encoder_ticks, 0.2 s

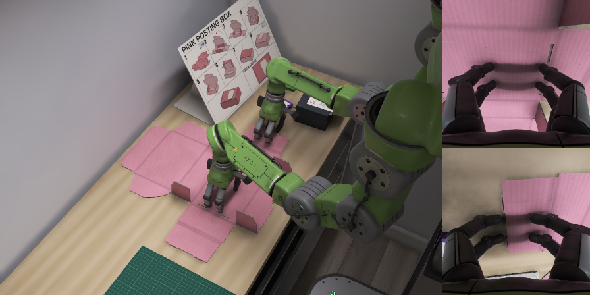R joints 11 -2 42 48 43 -108 -67, 503 -247 1, 1 14 -99, 0 99 14, 40, tips 18 -28 130, 18 28 131, -18 28 131, -18 -28 130. L joints -19 3 35 54 36 -111 -35, 505 54 17, 1 -1 -100, 0 100 -1, 73, tips 19 44 146, 18 -44 147, -18 -44 147, -18 45 146. Torso joints 785. Base. Camera 24 890 1287, 34 -58 -74, -87 -50 0
2176,2022,2528,2592,2533,817,1287,40,18,-28,130,18,28,131,-18,28,131,-18,-28,130,1837,2080,2451,2659,2461,782,1646,73,19,44,146,18,-44,147,-18,-44,147,-18,45,146,785,0,0,2048

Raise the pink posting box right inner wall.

2171,2028,2524,2586,2531,820,1290,40,18,-28,130,18,28,131,-18,28,131,-18,-29,130,1836,2090,2429,2646,2447,808,1634,75,19,45,146,18,-46,148,-18,-44,147,-18,40,148,784,0,0,2048
